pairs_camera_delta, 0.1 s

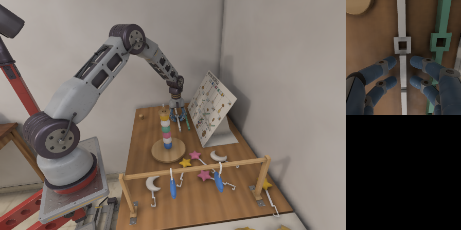R 31 20 1118, 7 84 53, 99 -11 4, 21, tips 19 -18 147, 18 19 146, -18 18 146, -18 -19 147. Base. Camera 1382, -8 -84 -53

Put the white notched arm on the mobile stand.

position x=+0 y=+3 z=+2 grip=-9 thumb thumb_x=+0 thumb_y=+5 thumb_z=+0 index index_x=+0 index_y=-5 index_z=+0 middle middle_x=+0 middle_y=-4 middle_z=+0 ring ring_x=+0 ring_y=+5 ring_z=+0 | base forward=+0 left=+0 turn_left=+0.0
